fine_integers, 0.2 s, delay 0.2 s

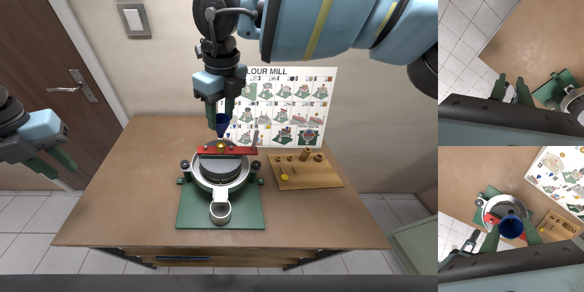R 500 -4 236, 0 0 -100, 70 -71 0, 47. L 372 335 202, 0 0 -100, 52 -86 0, 24. Base. Head 0 47. Camera 182 0 478, 68 0 -73, 0 -100 0
50026,-384,23627,29076,11858,61,4735,37226,33457,20175,-30222,-8409,-27,2420,0,0,0,4,8191

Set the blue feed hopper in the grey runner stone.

50205,-451,20795,29108,11852,-18,4400,37228,33458,20179,-30222,-8409,-27,2420,-7,-17,-2,-12,8164
